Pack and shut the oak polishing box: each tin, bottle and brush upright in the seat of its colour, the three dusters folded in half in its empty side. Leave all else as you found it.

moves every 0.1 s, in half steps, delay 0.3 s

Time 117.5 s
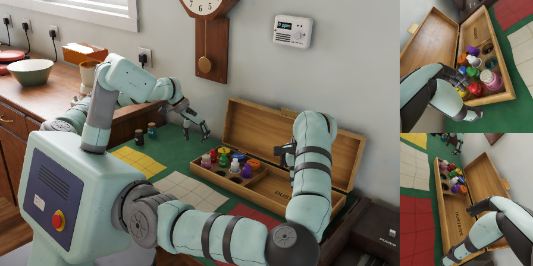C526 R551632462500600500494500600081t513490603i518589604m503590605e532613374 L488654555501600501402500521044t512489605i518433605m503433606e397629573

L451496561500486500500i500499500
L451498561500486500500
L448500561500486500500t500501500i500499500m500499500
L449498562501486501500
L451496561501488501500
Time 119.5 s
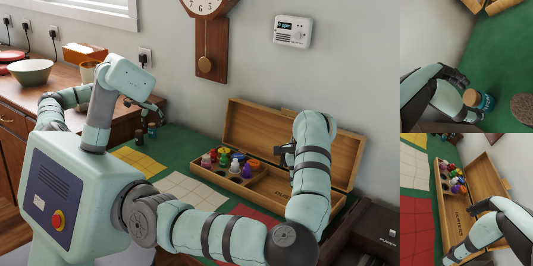C526 R551632462500600500494500600081t513490603i518589604m503590605e532613374 L443669611500600500402500478050t513492605i518430605m504430606e358628569

hold
Lt500498500i500503500m500503500
Lt500492500i500508500m500509500
Lt500489500i500512500m500512500
Lt500489500i500512500m500512500
Lt500491500i500505500m500506500
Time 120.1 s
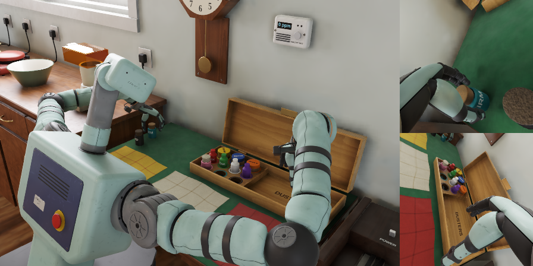C526 R551632462500600500494500600081t513490603i518589604m503590605e532613374 L443673611500600500402500478049t513492605i518430605m504430606e358629569

Lt500500499m500501499
Lt500494498i499503499m500502498
Lt500489497i499507498m500504498
Lt501485497i499508498m500505499
Lm500505499
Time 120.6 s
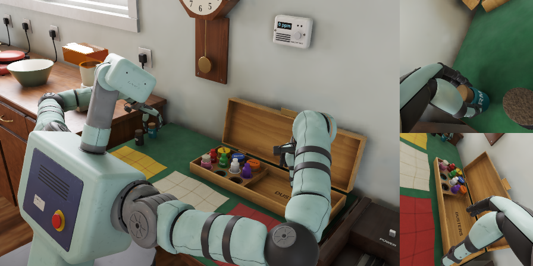C526 R551632462500600500494500600081t513490603i518589604m503590605e532613374 L443673611500600500402500478031t513484605i518440606m504440606e358629569

Li500508498m500506498
hold
Lm500506498
hold
L499490499
